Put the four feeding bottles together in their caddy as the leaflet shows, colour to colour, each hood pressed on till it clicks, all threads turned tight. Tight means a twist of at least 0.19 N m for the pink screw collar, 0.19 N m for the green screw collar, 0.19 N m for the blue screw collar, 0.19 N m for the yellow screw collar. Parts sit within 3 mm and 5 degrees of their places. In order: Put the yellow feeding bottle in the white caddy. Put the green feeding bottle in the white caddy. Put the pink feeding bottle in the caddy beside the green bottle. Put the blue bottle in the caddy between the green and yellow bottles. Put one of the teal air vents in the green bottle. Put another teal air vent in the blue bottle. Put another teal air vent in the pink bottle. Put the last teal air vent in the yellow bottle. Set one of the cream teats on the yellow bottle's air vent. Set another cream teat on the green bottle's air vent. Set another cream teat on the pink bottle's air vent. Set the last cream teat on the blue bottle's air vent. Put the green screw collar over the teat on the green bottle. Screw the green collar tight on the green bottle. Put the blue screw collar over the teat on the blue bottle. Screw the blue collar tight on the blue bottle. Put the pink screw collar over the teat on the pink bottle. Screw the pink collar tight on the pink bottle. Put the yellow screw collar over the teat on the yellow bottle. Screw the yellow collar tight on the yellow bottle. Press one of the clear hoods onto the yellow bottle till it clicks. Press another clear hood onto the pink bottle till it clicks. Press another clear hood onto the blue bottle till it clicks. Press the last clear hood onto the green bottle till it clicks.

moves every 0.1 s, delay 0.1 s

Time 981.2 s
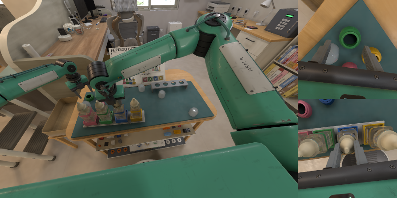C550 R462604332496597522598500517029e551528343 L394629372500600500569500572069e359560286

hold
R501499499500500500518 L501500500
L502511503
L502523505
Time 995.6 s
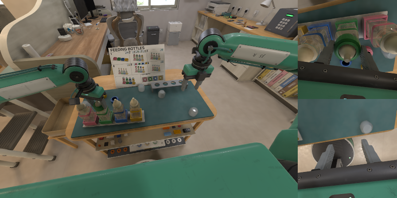C550 R554589345500600500599500517061e641538311 L439607331500600500405500532055e358553285

L500500499500537500500
hold
hold
hold
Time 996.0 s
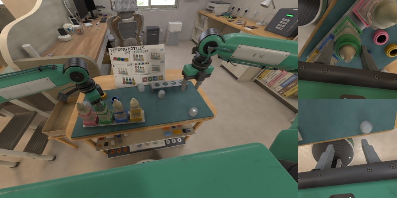C550 R554589345500600500599500517061e641538311 L439607331500600500436500577055e358553285

L500499499501476500510
L500499499501451500508
L499500499500440500500e501499501
L500500499500439500500
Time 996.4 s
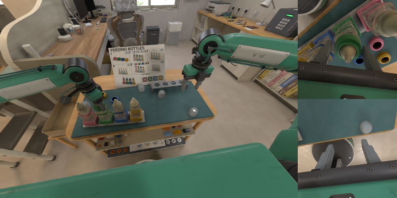C550 R554589345500600500599500517061e641538311 L439607331500600500414500551065e358553285

L500499499500438500500
L500499499501439500500e501498501
L500499499501439500500
L500499499500439500500
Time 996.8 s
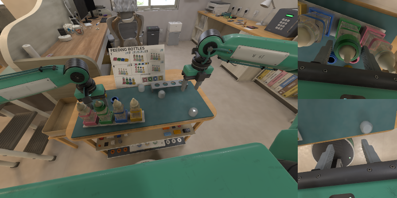C550 R554590345500600500599500517061e641538311 L439608331500600500406500465063e358553285

L500499499500439499500e500500500
L500499499500439500500
L500499499500439500500e501497501
L500500499500439500500
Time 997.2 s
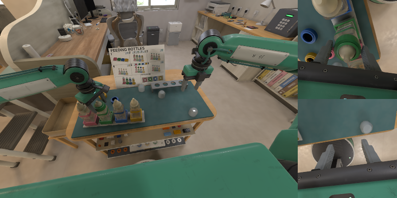C550 R554590345500600500599500517061e641538311 L439608331500600500468500405063e358553285

L499499499501439500500
L500499499501439500500e501498501
L500499499500439500500
L500499499500439499500
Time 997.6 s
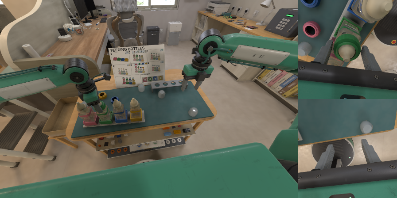C550 R554589345500600500599500517061e641538311 L439607331500600500554501416063e358552285

L500500499500439499500e499499499
L500500499500439500500
L500499500500439500500
L500499499501439500500
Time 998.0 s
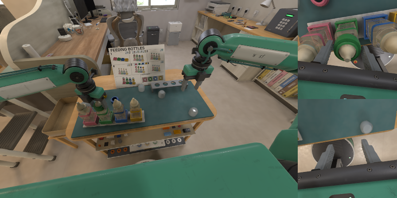C550 R554589345500600500599500517061e641538311 L439607331500600500599500488063e358551285

L500499499501439500500e501498501
L500499499500439500500
L500499499500439499500
L500500499501439499500e501498500
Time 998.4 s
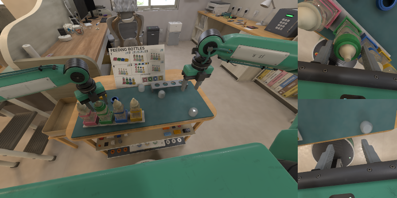C549 R554590345500600500599500517061e641538311 L439607331499600500572501570063e358551285

L500500499501439500500
L500499499500447500488
L500499499500488500500
L499499499500533500500e500500500
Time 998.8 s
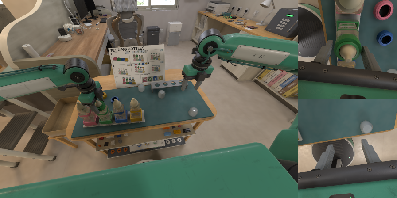C550 R554589345500600500599500517061e641538311 L439607331500600500495500600055e358550285

L500499499500557500500
L500499499500562500500
L500500499500562500500e501501501
L500500499500561500500
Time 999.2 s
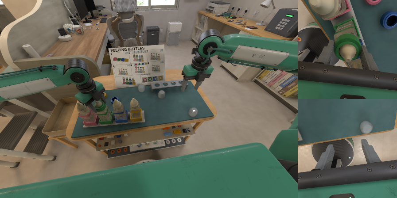C550 R554590345500600500599500517061e641538311 L439608331500600500556500583055e358551285

L500499499500561500500
L500499499500562500500e501500501
L500499499500562500500
L500499499500562500500
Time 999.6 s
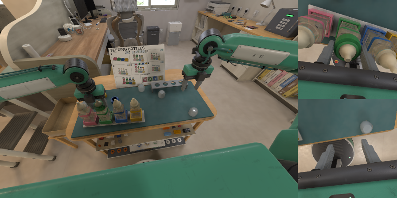C550 R554589345500600500599500517061e641538311 L439607331500600500600500509055e358551284

L500500499500562500500
L500500499500561500500e501500501
L500499499500561501500
L500499499500561501500
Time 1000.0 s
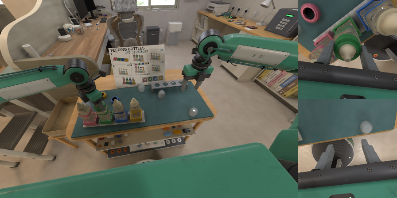C550 R554589345500600500599500517061e641538311 L439608331500600500570500428055e358552284

L500500499500561500500
L500499499500562500500e501502501
L500499499500561500500
L500500499500561500500e500499500
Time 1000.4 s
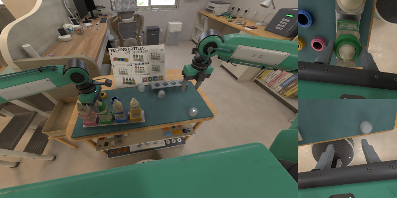C550 R554590345500600500599500517061e641538311 L439608331500600500488500401055e358553285

L500500499500562500500
L500499499500561500500
L500499499500562501500e500501501
L500499499500561500500
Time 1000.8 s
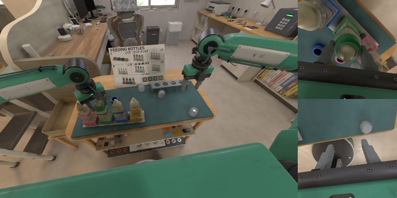C550 R554589345500600500599500517061e641538311 L439607331500600500415500447055e358553285

L500499499500562500500
L500500499500562500500e501501501
L500500499500561501500
L500499499500553501510
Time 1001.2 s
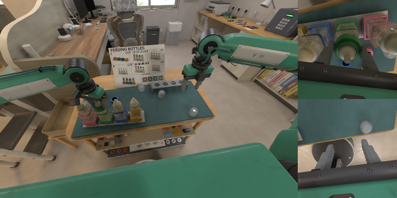C550 R554589345500600500599500517061e641538311 L439608331500600500406500533055e358553285

L500499499500512500508
L500499499500467499500e499498499
L500500499500443500500
L500499499500439500500
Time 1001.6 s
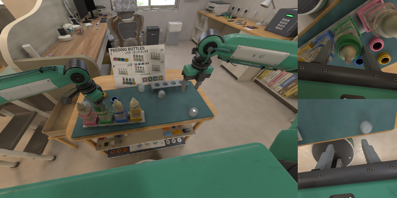C550 R554589345500600500599500517061e641538311 L439608331500600500414500551063e358553285

L500499499500439500500
L499499499501440500500e500498500
L500499499501439500500
L500499499500439500500
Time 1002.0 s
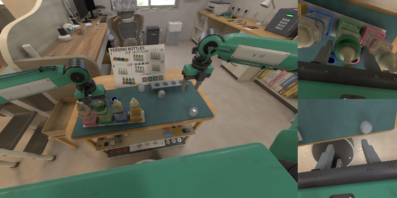C550 R554589345500600500599500517061e641538311 L439608331500600500406500466063e358553285

L500500499500439500500e500500501
L500500499500439500500
L500499499501439500500e501498501
L500500499500439500500
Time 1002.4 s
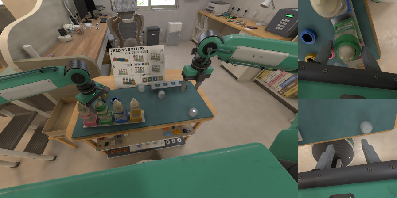C550 R554590345500600500599500517061e641539311 L439609331500600500467500406063e358554285

L500499499500438499500e499497499
L500499499500439499500
L500499499501439500500
L500499499500439500500
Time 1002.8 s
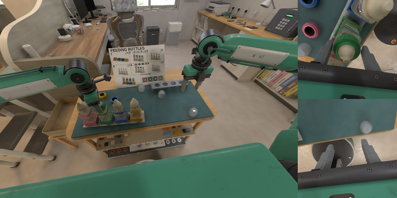C550 R554590345500600500599500517061e641538311 L439608331500600500553500415063e358552284

L500499500500439500500e502498502
L500499500500439500500
L500499499501439500500
L500499499501439500500e501498501
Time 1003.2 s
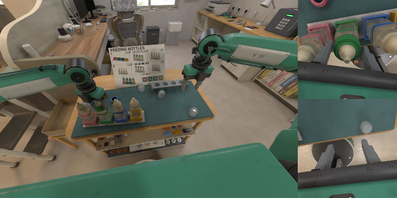C550 R554589345500600500599500517061e641538311 L439607331499600500599500487063e358551285

L500500499500438499500
L500499499500439499500
L499499499501439500500e500498500
L500499499501443500500
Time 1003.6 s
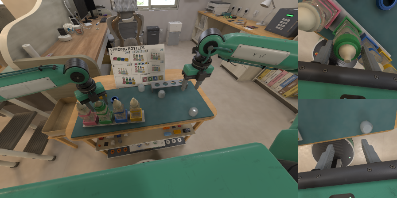C550 R554589345500600500599500517061e641538311 L439607331500600500572500569063e358551285

L500499499500463500500
L500500499500486500500
hold
hold
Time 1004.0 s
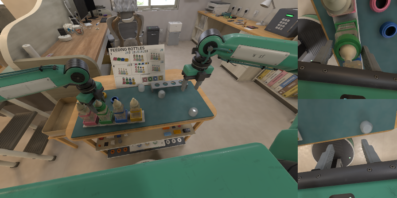C550 R554589345500600500599500517061e641538311 L439608331499600500526500597063e358551285

L500499499500523500488
L500499499500546500500e501500501
L500499499500556500500
L500499499500556500500
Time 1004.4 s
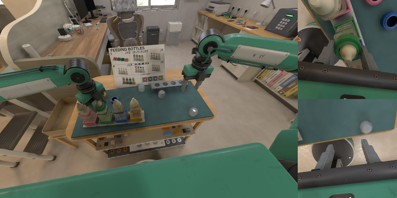C550 R554589345500600500599500517061e641538311 L439608331500600500555500584055e358551285

L500499499500557500500
L500500499500556500500e500500500
L500500499500556500500
L500499499500557501500
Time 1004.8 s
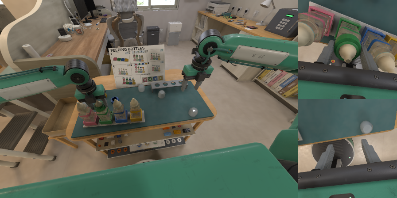C550 R554590345500600500599500517061e641538311 L439608331500600500598500517055e358552284

L500499499500557501500e500501501
L500499499500556501500
L500499499500556500500
L500500499500557500500e501502501
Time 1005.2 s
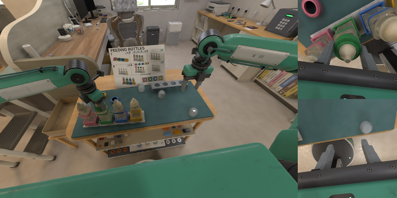C550 R554590345500600500599500517061e641538311 L439608331500600500580500440055e358552285

L500500500500557501500
L500500499500557501500
L500500499500556500500e500500500
L500500499500556500500
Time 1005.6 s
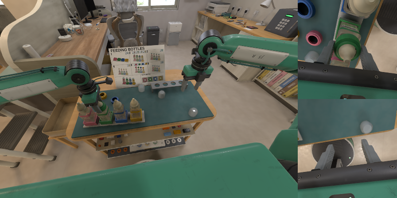C549 R554590345500600500599500517061e641538311 L439609331500600500510500401055e358553285

L500500499500557500500
L500500499500557500500e501500501
L500500499500557500500
L500500499500557500500
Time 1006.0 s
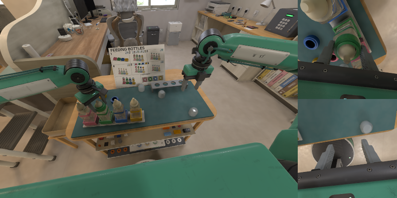C550 R554589345500600500599500517061e641538311 L439608331500600500435500424055e358553285

L500500499500556500500
L500500499500556500500e501500501
L500499499500557500500
L500499499500486500500
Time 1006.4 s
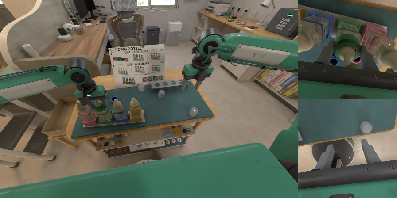C550 R554589345500600500599500517061e641538311 L439608331500600500400500495055e358553285

hold
hold
hold
hold
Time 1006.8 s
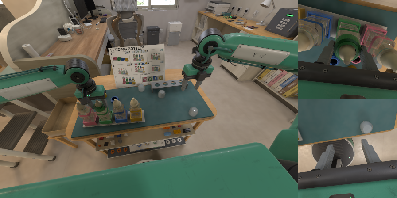C550 R554589345500600500599500517061e641538311 L439608331500600500401500484054e358553285

L500499499500514500500
L500499499500529500500
L500499499500536500500
L500500499500535500500
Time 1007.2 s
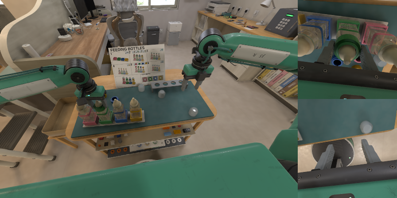C550 R554589345500600500599500517061e641538311 L439608331500600500400500502055e358554285

L500500499500523500500
hold
hold
hold
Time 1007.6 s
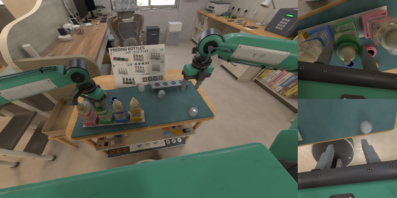C550 R554589345500600500599500517061e641538311 L439608331500600500406500534055e358554285

L500499499501501500515
L500498499
hold
L500497500
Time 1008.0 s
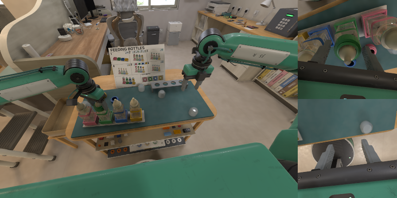C550 R554589345500600500599500517061e641538311 L439608331500600500406500534070e358554285

L500488499
L500477499e503486502
L500468498
L500464499500499500500
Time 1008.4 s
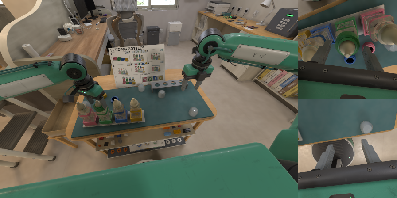C550 R554589345500600500599500517061e641538311 L439602331500600500406500534070e358552285

L500472501500492500500
L500484504499483500500
L501491508500469500500
L501493510500458500500e505493506
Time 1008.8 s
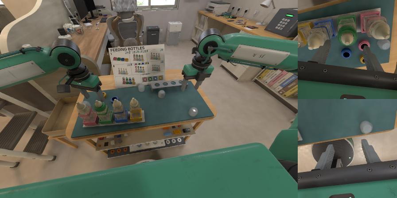C549 R554589345500600500599500517061e641538311 L439592332500600500402500518070e359547285

L501493512500451500500e505492506
L501493513500449500500e506493507
L501496513500447500500e506494507
L502498513501447500500e506495507
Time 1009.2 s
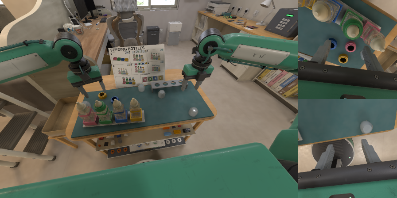C550 R554589345500600500599500517061e641538311 L439589338500600499414500449070e361544288

L502499513501446500500e506496507
L501501513500446500500e507494507
L501503513500447499500
L501506513501448500500
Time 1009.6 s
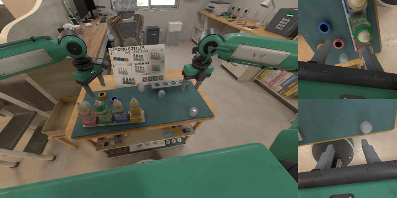C550 R554589345500600500599500517061e641538311 L440590344500600499474499403070e363541290

L501509513501446500500
L501513514500447500500e506501508
L501517514500447499500e507501508
L502520513501447500500
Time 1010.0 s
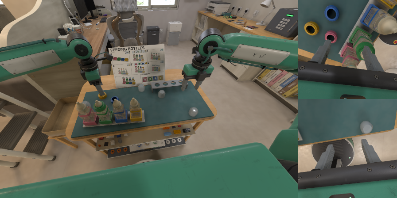C550 R554589345500600500599500517061e641538311 L440595350500600500549500413070e365541293

L501522513501447500500
L501522513500447500500
L501524513500447499500e507508509
L501524514501446499500e507508509
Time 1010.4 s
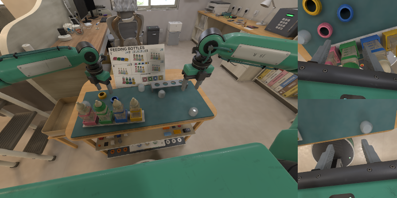C550 R554589345500600500599500517061e641538310 L441604356500600500596500472070e368544296

L501523514501447500500e507509509
L501523513500447500500e509509510
L501524513500447500500e508510509
L501524513500447500500e508512509
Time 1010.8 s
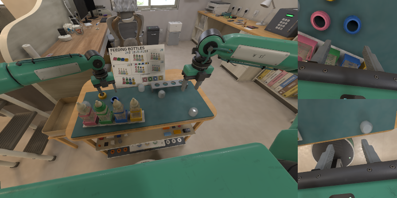C550 R554589345500600500599500517061e641538310 L441615362500600500589500547070e371547300

L501524513501449499500e510512510
L501525512501454500500e507512507
L501521509501465500500e506511506
L501515505500478500500e504508504
